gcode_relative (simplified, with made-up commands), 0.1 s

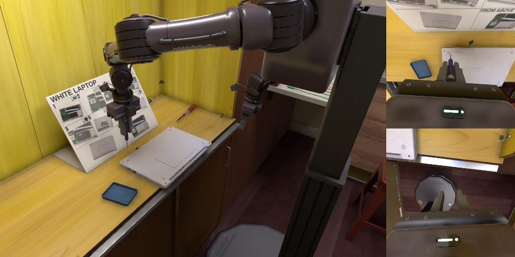R 255 -176 843, 17 2 -99, 16 -99 0, 32. L 547 223 909, 0 -1 -100, -11 -99 1, 15. Base. Camera -106 878 1501, 42 -73 -54, -85 -52 5

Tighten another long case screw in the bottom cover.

T1 G91 G1 X-0.1 Y-1.6 Z-0.3 A0.2 B0.0 C0.0 S31.9
T2 G91 G1 X-0.1 Y-1.7 Z0.4 A0.1 B0.0 C0.0 S0.1
M100 (base) -0.5 -23.7 -0.1
